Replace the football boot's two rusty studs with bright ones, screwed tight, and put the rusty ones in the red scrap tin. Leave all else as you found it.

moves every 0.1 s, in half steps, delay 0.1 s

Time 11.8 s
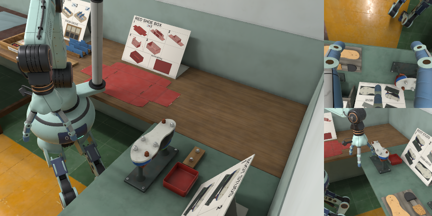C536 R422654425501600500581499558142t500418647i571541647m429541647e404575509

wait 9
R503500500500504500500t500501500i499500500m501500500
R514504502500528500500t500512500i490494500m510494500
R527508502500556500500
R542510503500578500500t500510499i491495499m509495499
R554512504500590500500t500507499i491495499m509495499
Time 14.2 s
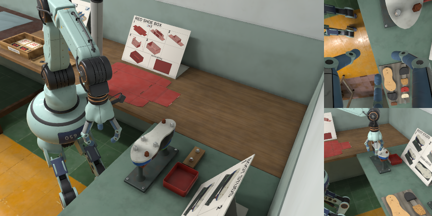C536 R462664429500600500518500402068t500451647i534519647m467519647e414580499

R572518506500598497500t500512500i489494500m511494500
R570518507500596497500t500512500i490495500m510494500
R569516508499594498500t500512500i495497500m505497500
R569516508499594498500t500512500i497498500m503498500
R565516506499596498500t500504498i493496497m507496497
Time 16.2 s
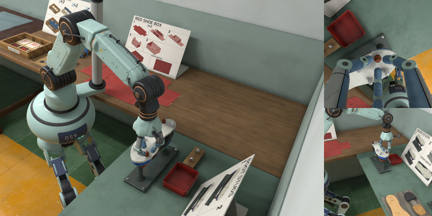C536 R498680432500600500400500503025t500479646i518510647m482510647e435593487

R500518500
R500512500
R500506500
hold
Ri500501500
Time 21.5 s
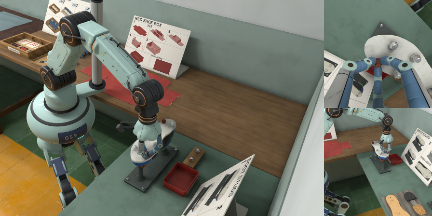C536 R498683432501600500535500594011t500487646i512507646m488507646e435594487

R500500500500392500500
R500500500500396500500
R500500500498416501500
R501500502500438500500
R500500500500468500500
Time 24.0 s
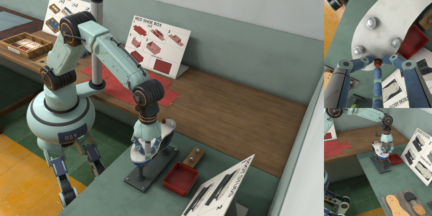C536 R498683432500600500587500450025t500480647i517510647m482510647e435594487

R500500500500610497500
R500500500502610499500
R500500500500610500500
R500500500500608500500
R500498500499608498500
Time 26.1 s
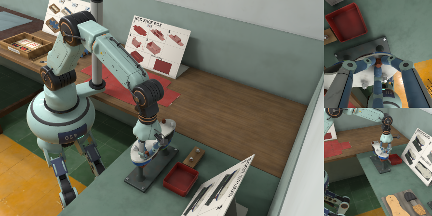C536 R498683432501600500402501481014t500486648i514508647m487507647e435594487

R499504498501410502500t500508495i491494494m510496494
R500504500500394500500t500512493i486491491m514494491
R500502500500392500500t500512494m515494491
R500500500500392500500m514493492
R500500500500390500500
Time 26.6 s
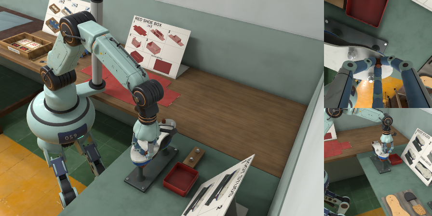C536 R498684433500600500444500417011t500487646i513508646m488506646e435594487

R500500500500392500500
R502500499498392501500
R502500499498394501500
R500500500500392500500
R501500502501392502500
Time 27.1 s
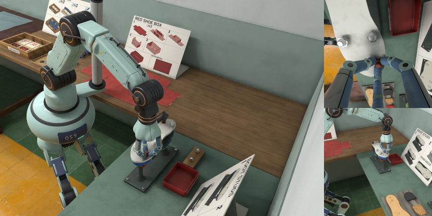C536 R498684432500600499542499409011t500487646i513507646m488506646e435594487

R501500502501390502500
R501500502500392500500
R501500502500392500500
R501500502500392500500
R501500502500390500500
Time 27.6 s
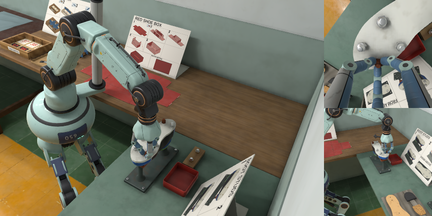C536 R498684432501600500599499488011t500487646i512508646m488506646e435594487

R501500502498394501500
R501500502498392501500
R501500502501392502500
R500500503501392502500
R500500503500392500500
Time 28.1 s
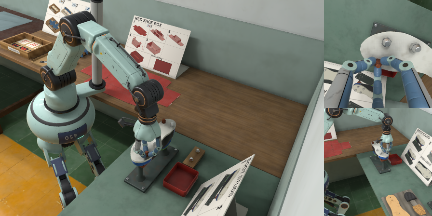C536 R498683432501600500561500579011t500487647i512507646m488506646e435594486

R500500503500392500500i488491493m515494492
R500500503498392501500
R500500503498394501500
R498500501500414500500
R498500501501440502500
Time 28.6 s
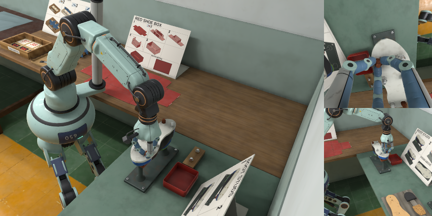C536 R498683432501600500464501593011t500486647i513506646m489506646e435594487

R498500501501468502500
R498500501500490500500
hold
R498500501500500500500
Rt500509496i490495495m510495494
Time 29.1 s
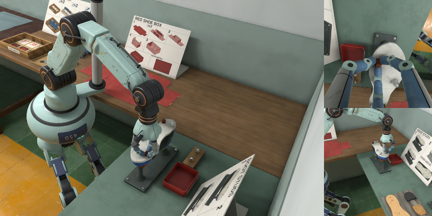C536 R498683432501600500439500579011t500486647i513506646m489506646e435594487

R497500500500502500500t500503499i496498499m503498499
R499500498500512500500t500499500i501500500m499501500
R499500498500550500500t500497500i503501500m498502500
R499498498500588500500t500495500i504503500m496502500
R499498498500606500500t500494500i504504500m495503500
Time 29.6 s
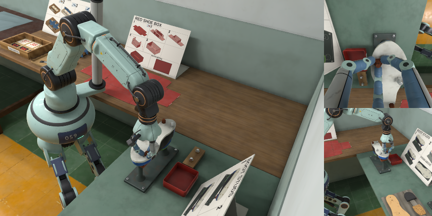C536 R498683432501600500461500592016t500484647i515507646m487508647e435594487

R500500500500610500500t500497500i502502500m495502500
R500500500500610500500i500501500m497501500
R500500500500608500500m499500500
R500500500502608499500
R500500500502610499500
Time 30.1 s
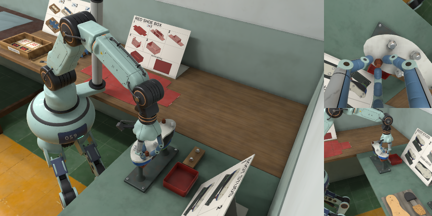C536 R498683432500600500560500580025t500480647i517510647m482510647e435594487

R500500500500608500500
R500500500500610500500
R500500500500610500500
R500500500500610500500
R500500500500610500500
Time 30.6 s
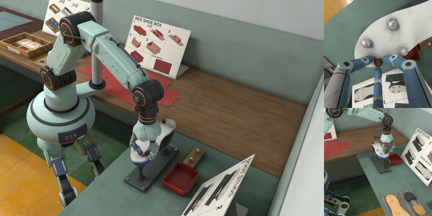C536 R498683432500600500599500490025t500480647i517510647m482510647e435594486

R500500500499608498500
R500500500499608498500
R500500500502608499500
R500500500502610499500
R500500500500608500500
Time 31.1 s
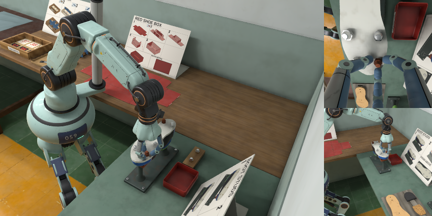C536 R498683432501600500541500409025t500480647i517510647m482510647e435594486

R500500500500608500500
R500500500500610500500
R500500500499610498500
R500500500499610498500
R498500501500608500500
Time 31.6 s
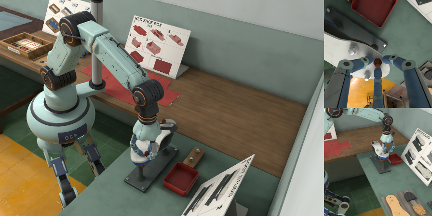C536 R498683432501600500443500418025t500480647i517510647m482510647e435594487

R500502500500606500500
R500502500500584500500
R500500500500562500500
R500500500500534500500
R500500500500512500500
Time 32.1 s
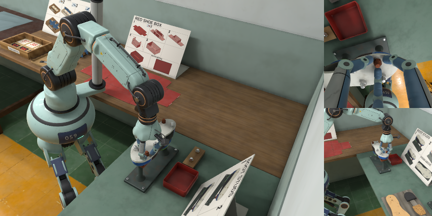C536 R498683432500600500402500482025t500480647i517510647m482510647e435594486

hold
R500500500
Rt500506500i496498500m505497500
R501502502500498500500
R503502500500496500500t500506500i496498500m505497500
R502502499500490500500t500506500i496497500m505497500
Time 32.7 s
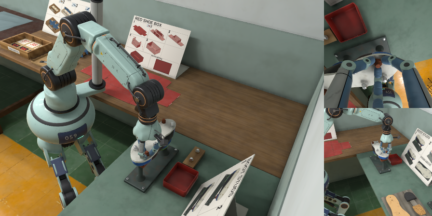C536 R498683432500600500401500483016t500485647i514508647m486508647e435594486

R500502500500478500500t500500499i496497500m503499500
R500502500500444500500t500504498i496497498m505497497
R500502500500412500500t500508495i491495494m510495494
R500502500500394500500t500513494i487492491m515493491
R500500500500392500500
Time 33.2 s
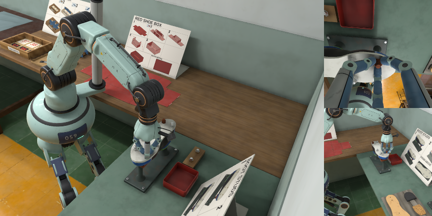C536 R498684432500600500422500437012t500487647i512508646m487507647e435594486

R500500500500392500500t500511495
R499500498500394500500
R500500497498394501500
R502500499498392501500
R502500499500390500500
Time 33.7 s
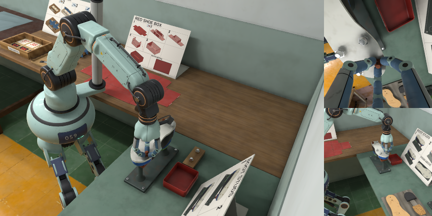C536 R498684432500600500512500401011t500487647i512507646m487507646e435594487

R502500499500390500500
R502500499500392500500
R502500499500392500500
R502500499500392500500
R502500499498390501500
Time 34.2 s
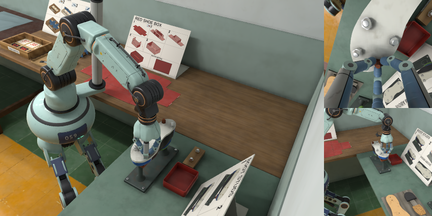C536 R498684432501600500591499459011t500487647i512507646m488507646e435594486

R502500499498390501500
R503500500500394500500
R503500500500394500500
R503500500500392500500
R503500500500392500500
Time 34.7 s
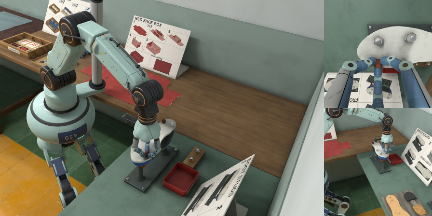C536 R498683432501600500582499558011t500487647i512507646m488507646e435594487

R501500502498394501500
R501500502498392501500
R501500502500392500500
R501500502501392502500
R501500502501394502500
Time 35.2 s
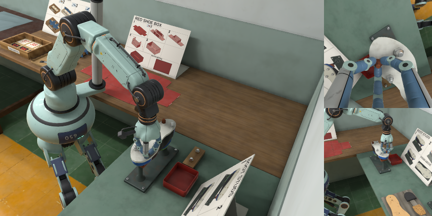C536 R498683432501600500494500600011t500487647i512507646m488507646e435594487

R501500502500416500500
R500500500500436500500
R500500500500466500500
hold
hold
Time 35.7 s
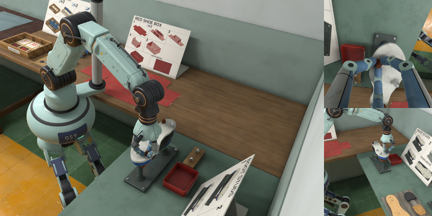C536 R498683432500600500439500580011t500487647i513507646m488507646e435594486

R498500501t500508496i490495495m510494495
R497498502500510500500t500503499i496498499m503498499
R498498501500546500500t500499500i501501500m499501500
R498498501500584500500t500497500i503502500m497502500
R498498501500600500500t500496499i504503499m496502499
R500498500500604500500t500495499i505503500m495502500
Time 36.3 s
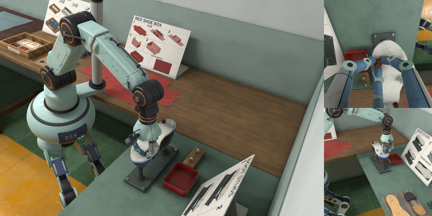C536 R498683432500600500469500595016t500484647i514507646m487508647e435594487

R500500500500604500500t500495499i502502500m497501500
R500502500500602500500t500497500
R500500500500604500500t500500501
R500500500500602500500t500501500
R500500500499602498500t500501500
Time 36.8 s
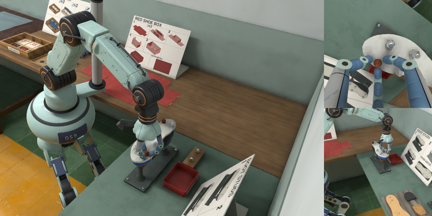C536 R498683432500600500563500578025t500479647i518510646m483510646e435594487

R500500500499604498500i500500501
R500500500502604499500
R500500500502604499500
R500500500500604500500
R500500500500602500500
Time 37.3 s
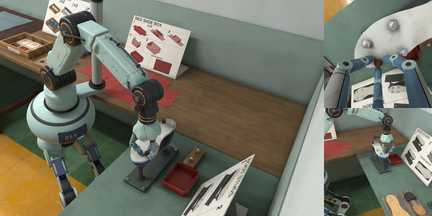C536 R498683432500600500600500492025t500480647i518510647m483510646e435594487

R500500500500604500500
R500500500499606498500
R500500500499604498500
R500500500502604499500
R500500500502604499500
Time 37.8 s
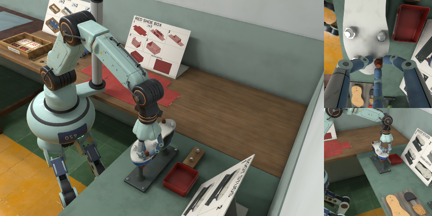C536 R498683432500600500549499413024t500480647i518510647m483510646e435594487

R500502500500600500500
R500502500500584500500
R500500500500562500500
R500500500499534498500
R500500500
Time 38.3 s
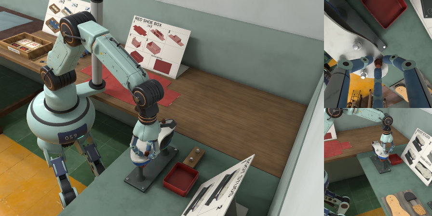C536 R498683432500600500469500405024t500480647i518510647m483510646e435594486

R500500500500502500500
hold
hold
R500502500500498500500t500505500i495497499m504498500
R502502499500496500500
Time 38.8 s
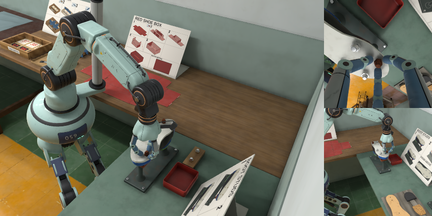C536 R498683432501600500464500407024t500480647i518510647m483510646e435594487

R502502499500490500500t500505500i495497500m504498500
R500502500500480500500t500505500i501501500m504498500
R499500498500448500500t500501500i500499500m501500500
R499502498500416500500t500503498i494496497m506497497
R500502500498400501500t500508496i489493495m511494494
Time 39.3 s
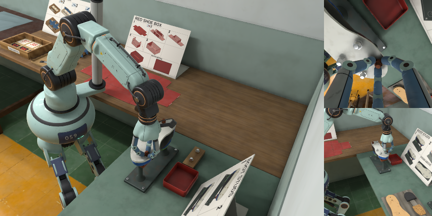C536 R498683432501600500485500401016t500485647i514509647m486508647e435594486

R500500500498398501500t500511494i486492492m514493492
R500500500500396500500t500510495i488493493m513493493
R500500500500398500500
R500500500500398500500m512493493
R500500500500396503500
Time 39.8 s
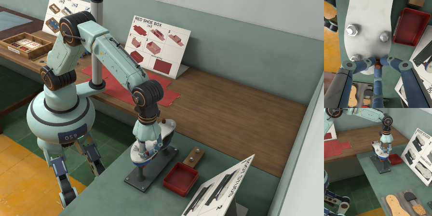C536 R498684432501600500572499430012t500486646i512507646m488507646e435594487

R500498500500396503500
R500498500500398500500
R500498500500398500500
R500498500500398500500
R500498500500398500500
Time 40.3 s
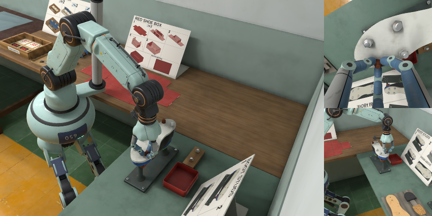C536 R498684432501600500598499520012t500486646i512507646m488507646e435594487

R500496500498398501500
R500496500498398501500
R500496500500398500500
R500496500500400500500
R500496500500396500500
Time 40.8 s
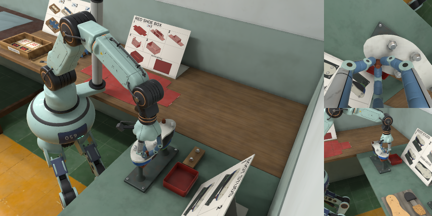C536 R498683432501600500540500592012t500486646i512507646m488507646e435594487

R500498500498398501500m511492493
R500500500498404501500
R500500500501416502500
R500500500501438502500
R500500500500466500500
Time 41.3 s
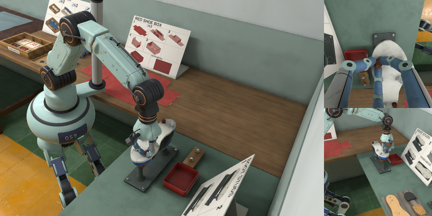C536 R498683432500600500452500588012t500486646i512506646m488507646e435594487

hold
hold
hold
R500490500i487495493m510491493
R501478502
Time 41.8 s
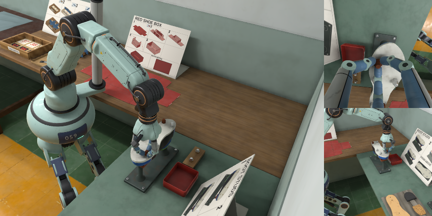C536 R498683432500600500439500580012t500486646i512506646m488507646e435594487

R510466503
R524458502
R551462504500502500500
R576474505500506500500
R592490508500508500500
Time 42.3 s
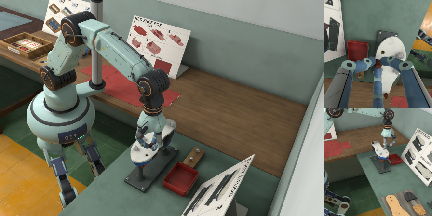C536 R504674433500600500440500580012t500486646i512507646m487507646e437595487

R592506508500508500500
R589524508500508500500
R578546506500510500500
R554570504500510500500
R528584501499508498500
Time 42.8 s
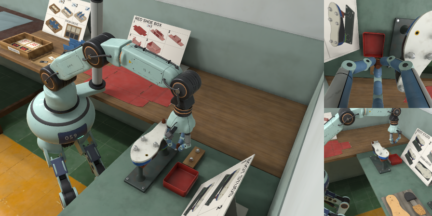C536 R527677435499600500447500585012t500486646i512507646m487506646e455613483

R511582502499508498500i489494494
R503572500499508498500
R502558499499508498500
R502540499500506500500
R500522500500504500500
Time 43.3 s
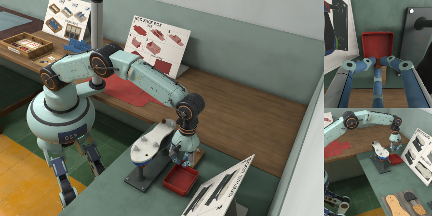C536 R531698435500600500454500589012t500486646i512507646m487506646e459620481

hold
hold
hold
R497520492502498499500
R493540485
